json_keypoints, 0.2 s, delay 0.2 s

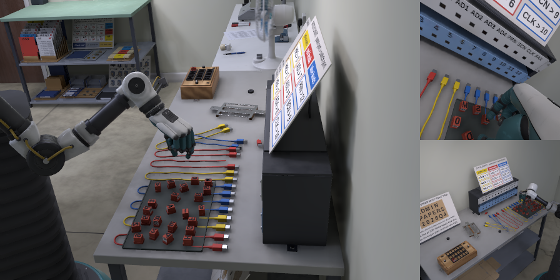R 502 -376 965, 1 0 -100, 63 -77 0, 14, tips 15 27 124, 15 67 125, 7 43 74, -10 40 66, -22 39 59. Base. Camera 164 -1365 1570, 35 80 -48, 90 -43 -7
{"arm": {"points": [501.6, -376.8, 1085.1, 491.6, -363.3, 965.1, 512.9, -389.3, 965.1], "thumb": [14.9, 26.7, 124.1], "index": [14.7, 67.5, 125.3], "middle": [6.7, 42.9, 73.6], "ring": [-9.6, 40.0, 66.2], "little": [-21.7, 39.4, 59.3]}, "base": [0.0, 0.0, 0.000]}

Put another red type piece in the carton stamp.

{"arm": {"points": [502.6, -376.0, 1085.0, 492.3, -362.7, 965.0, 513.6, -388.7, 965.0], "thumb": [15.2, 27.2, 124.2], "index": [15.0, 66.6, 125.2], "middle": [6.6, 43.0, 73.8], "ring": [-9.7, 40.6, 65.7], "little": [-21.5, 39.4, 59.4]}, "base": [-26.7, -8.9, -0.060]}
